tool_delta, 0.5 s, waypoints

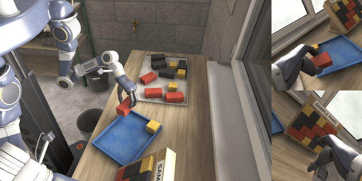R -191 600 211, 0 100 0, 98 0 -21, 96, tips 15 -12 123, 21 106 124, 4 106 125, -13 107 122, -28 104 102. L -75 667 668, -8 95 -29, -83 10 55, 43, tips 15 -18 125, 23 -76 126, 7 -75 125, -10 -43 56, -22 -42 51. Base. Camera 775, -3 66 75, 100 4 0

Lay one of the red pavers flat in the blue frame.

R500500500500500500500 L513501516498501507485t504461487i498521495m499520493r500500500l500500500 B500500500
